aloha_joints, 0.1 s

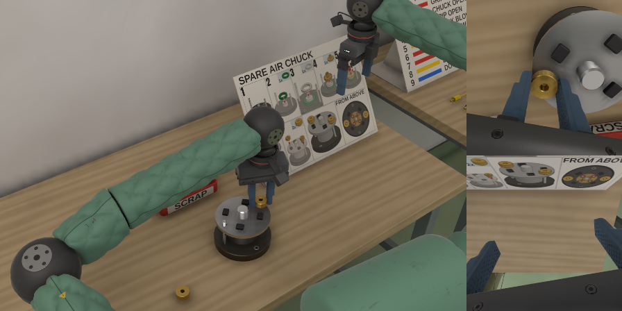R joints 18 110 1 103 113 -104 13, 531 -681 245, 0 0 -100, 0 -100 0, 110. L joints 99 -2 -79 101 101 -99 -112, 522 -302 103, 0 0 -100, 60 80 0, 29. Torso joints 447. Camera -40 418 986, 52 -57 -64, -75 -67 -1
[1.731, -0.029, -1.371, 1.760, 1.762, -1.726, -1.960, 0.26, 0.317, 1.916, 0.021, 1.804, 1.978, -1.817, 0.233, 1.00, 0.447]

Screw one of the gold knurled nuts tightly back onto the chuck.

[1.715, -0.032, -1.360, 1.759, 1.750, -1.742, -2.124, 0.40, 0.316, 1.916, 0.021, 1.804, 1.978, -1.817, 0.233, 1.00, 0.447]
